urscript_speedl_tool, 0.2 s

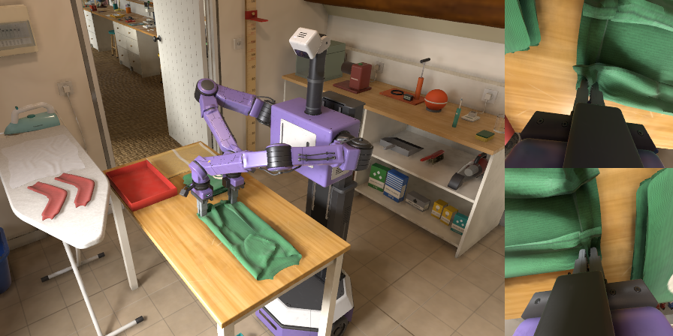R -85 946 1354, -5 100 -3, -60 -1 80, 8. L -205 946 1265, -3 100 -2, 61 0 -80, 8. Base. Camera 1763, 0 50 86, 100 0 0

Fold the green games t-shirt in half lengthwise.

speedl(in_tool([0.000, -0.008, -0.001, 0.00, 0.00, 0.00]), a=5) # right
rq_move(235) # right
speedl(in_tool([-0.001, 0.010, 0.000, 0.00, 0.00, 0.00]), a=5) # left
rq_move(236) # left
set_base([0.000, 0.000, 0.00])
